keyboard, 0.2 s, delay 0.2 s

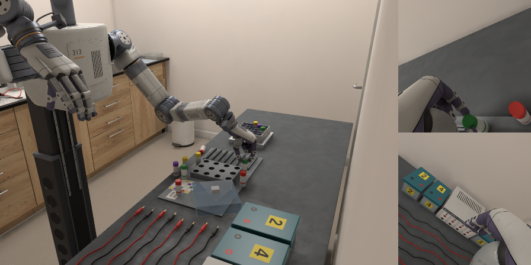R -276 210 652, 0 100 0, 89 0 -45, 96, tips 15 -12 123, 21 106 124, 4 106 125, -13 107 122, -28 104 102. L 162 553 1076, 0 100 0, -100 0 -4, 8, tips 15 -30 125, 15 -64 126, 6 -44 74, -10 -40 66, -21 -39 60. Base. Camera 632, -1 38 92, 100 1 0

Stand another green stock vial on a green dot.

L> d5 r22 w37 x8 thumb 0 -5 -1 index 1 5 -2 middle 0 0 -1 ring 0 0 -1 little 1 0 -1
